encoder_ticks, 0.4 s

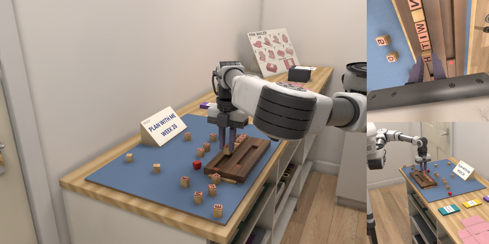R joints -71 102 84 131 77 87 31, 594 26 69, 0 0 -100, -100 3 0, 19. Torso joints 584. Base. Camera 286 883 498, 44 -82 -36, -89 -46 -2
1237,3211,2998,3541,2921,3037,2405,19,584,0,0,2048

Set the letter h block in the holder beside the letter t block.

1245,3200,3027,3548,2948,3022,2396,0,584,0,0,2048
